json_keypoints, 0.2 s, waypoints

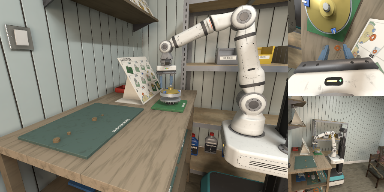R 500 3 933, -1 1 -100, 92 40 0, 46. Base. Camera 279 888 1117, 37 -89 -26, -93 -38 -2
{"arm": {"points": [500.6, 1.8, 1053.4, 469.5, -10.3, 933.5, 530.0, 15.8, 933.3]}, "base": [0.0, 0.0, 0.000]}

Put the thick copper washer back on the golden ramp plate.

{"arm": {"points": [516.6, -28.0, 1020.3, 485.1, -38.2, 900.4, 547.4, -16.6, 900.3]}, "base": [-0.2, 0.0, 0.000]}
